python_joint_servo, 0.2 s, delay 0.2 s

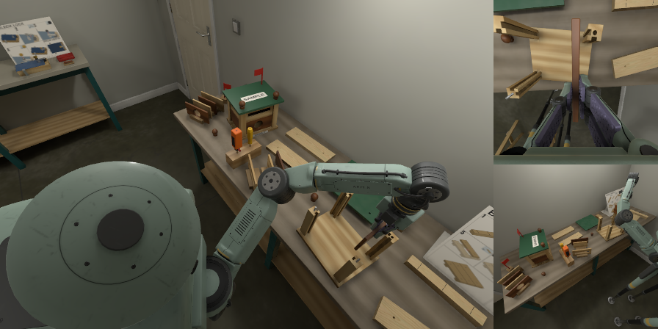R joints -51 117 72 72 -112 -114 124, 744 94 300, 0 1 -100, 44 -90 -1, 9. Torso joints 616. Base. Camera 312 -158 957, 7 64 -76, 99 -11 0
arm.servo_j([-0.899, 2.045, 1.252, 1.264, -1.954, -1.995, 2.160])
arm.gripper.move(0.009)
torso.move(0.616)
base.move(0.000, 0.000, 0.000)

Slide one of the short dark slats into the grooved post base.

arm.servo_j([-0.851, 2.039, 1.248, 1.301, -1.962, -1.977, 2.153])
arm.gripper.move(0.007)
torso.move(0.615)
